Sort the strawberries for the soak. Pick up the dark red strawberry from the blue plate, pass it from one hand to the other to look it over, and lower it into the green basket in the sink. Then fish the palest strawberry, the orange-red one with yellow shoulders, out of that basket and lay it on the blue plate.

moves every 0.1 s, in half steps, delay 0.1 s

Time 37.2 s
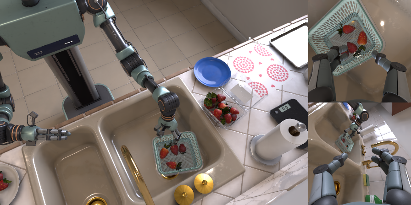C562 R417705321598519504519409463058t500462646i512537647m488537647e320739372 L519757335502594466411517542057t500538645i512464646m488463646e476721420

L500502500499502502500
L501512496498506506500
L503530490497510510500
L502546481496516515500
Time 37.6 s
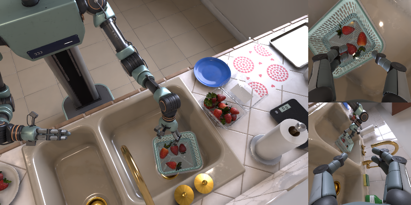C562 R417705321598519504519409463058t500462646i512537647m488537647e320739372 L519759334498594465412515544057t500538645i512464646m488463646e476721420

L499556479498514512500
L496556479
L492554481499502502500
L492544484
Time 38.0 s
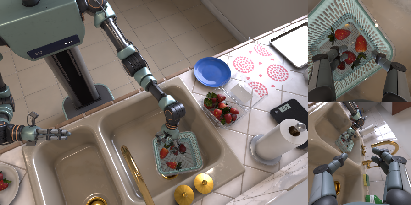C562 R417705321598519504519409463058t500462646i512537647m488537647e320739372 L519771329489593465414509551057t500538645i512464646m488463646e478715415

L492538488
L493538492
L494538495
L495530493
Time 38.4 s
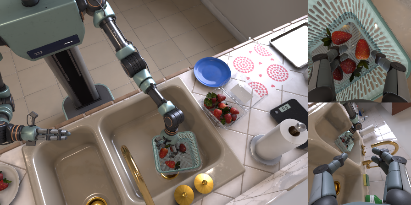C562 R417705321598519504519409463058t500462646i512537647m488537647e320738372 L518779326488593465414508551057t500537645i512464646m488463646e479709410

L495518496t500502500
L494510498
L494506501
hold
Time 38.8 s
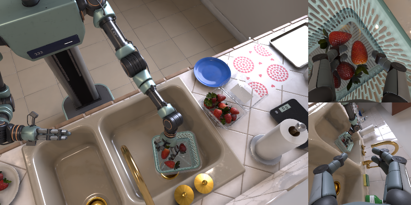C562 R417705322598519504519409463058t500462646i512537647m488537647e320739372 L518782325488593464415509551058t500538645i512464646m488463646e479705407

hold
hold
hold
hold
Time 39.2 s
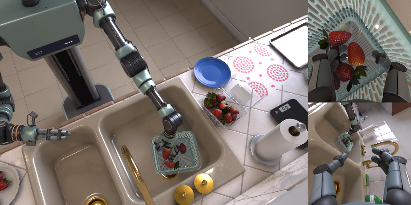C562 R417705321598519504519409463058t500462646i512537647m488537647e320739372 L518783325488593464415509551058t500539645i512463646m488463646e479704407

hold
hold
hold
Lt500500501
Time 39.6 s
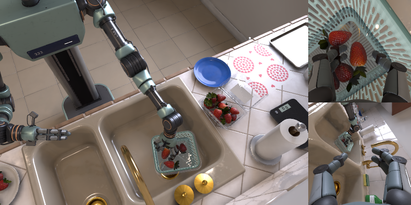C562 R417705321598519504519409463058t500462646i512537647m488537647e320738372 L518783325489593464415509551058t500539645i512463646m488463646e479704407

L499498504t500495500i500505500m500505500
L501498508
L504498511t500495500i500505500
L503498510t500495500i500505500m500505500
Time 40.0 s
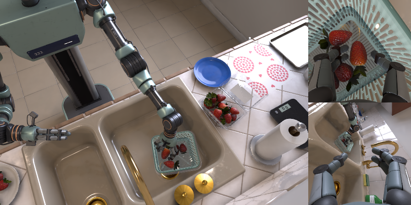C562 R417705321598519504519409463058t500462646i512537647m488537647e320739372 L518783325489593464415509551051t500535645i512467647m488467646e479705407

Lt500495500i500505500m500505500
Lt500495500i500505500m500505500
Lt500495500i500505500m500505500
Lt500495500i500505500m500505500
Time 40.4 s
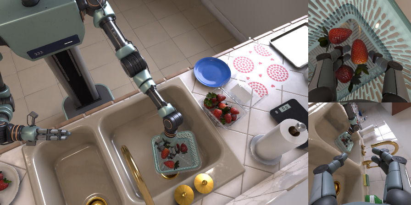C562 R417705321598519504519409463058t500462646i512537647m488537647e320739372 L518783326489593464415510551040t500529646i512472647m488472646e479706408

Lt500499500i500505500m500501500
Lt500497499i500502500m500502500
Lt500494498i500504499m500504499
hold
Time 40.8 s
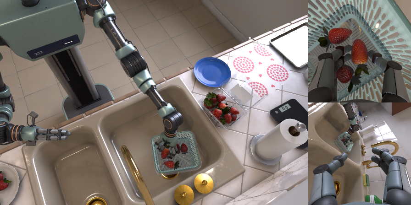C562 R417705321598519504519409463058t500462646i512537647m488537647e320739372 L518783326489593464415510551037t500528646i512475647m488473647e479706408

L498494503
L498490506
L500480510
L503464518
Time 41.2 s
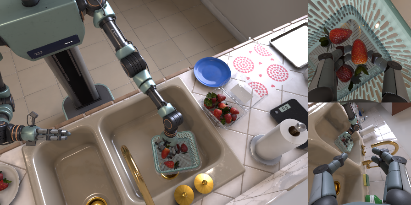C562 R417705321598519504519409463058t500462646i512537647m488537647e320739372 L518782326489593464415510551036t500527645i512475647m488474646e479707408

L504446524
L506428531
L508414535
L507416533
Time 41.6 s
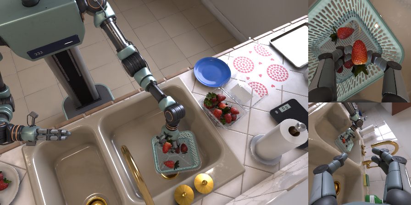C562 R417705321598519504519409463058t500462646i512537647m488537647e320739372 L520770331489593464414510551034t500526645i512476646m488474646e478715415

L506426528
L505450519
L503470512
L501486506
